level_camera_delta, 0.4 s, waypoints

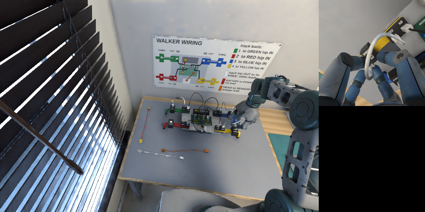R 429 669 465, 0 100 0, 14 0 99, 2, tips 0 -14 157, 27 0 161, 0 8 156, -28 0 159. Base. Camera 807, 0 75 66, 100 0 0

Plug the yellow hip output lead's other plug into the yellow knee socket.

R500512500503501520498t500521487i500500500m500471477r500500500 B500500500
